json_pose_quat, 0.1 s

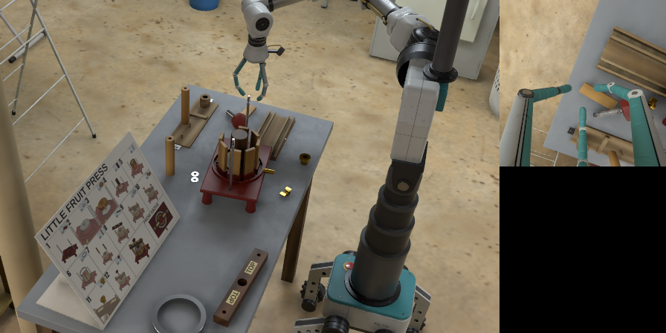R 553 -276 67, -1 -3 -100, 17 98 -3, 53, tips 0 -33 199, 28 16 200, -29 17 199. Base. Camera 119 1560 1378, 17 -73 -66, -96 -28 7
{"arm": {"position": [0.553, -0.276, 0.067], "rotation": [0.001, -0.086, -0.996, 0.016], "gripper": 0.053, "thumb": [0.000, -0.033, 0.199], "index": [0.028, 0.016, 0.200], "middle": [-0.029, 0.017, 0.199]}, "base": [0.000, 0.000, 0.000]}

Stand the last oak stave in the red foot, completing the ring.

{"arm": {"position": [0.552, -0.277, 0.062], "rotation": [0.000, -0.091, -0.996, 0.016], "index": [0.029, 0.016, 0.200]}}
